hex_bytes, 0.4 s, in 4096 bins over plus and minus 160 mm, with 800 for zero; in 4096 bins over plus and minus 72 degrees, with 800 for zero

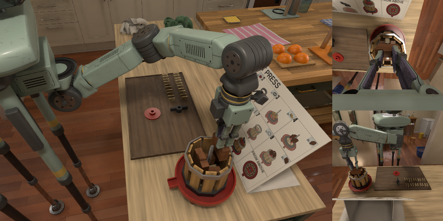R 153 464 358, 1 100 0, 25 0 -97, 22. Base. Camera 702, 0 71 70, 100 0 0

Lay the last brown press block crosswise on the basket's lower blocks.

7ED7FC9D68008017F4FF9800800800
